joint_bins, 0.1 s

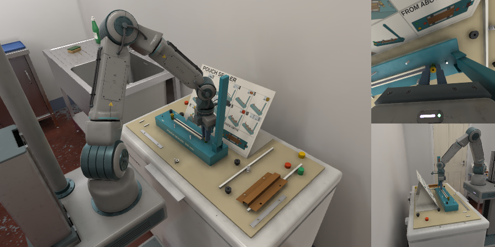R joints -45 34 -51 121 40 43 161, 479 27 95, 0 0 -100, -22 -97 -1, 15. Torso joints 552. Base. Camera -73 -601 764, 48 66 -58, 78 -62 -6

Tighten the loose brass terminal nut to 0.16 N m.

128 128 128 128 128 128 128 18 128 128 128 128
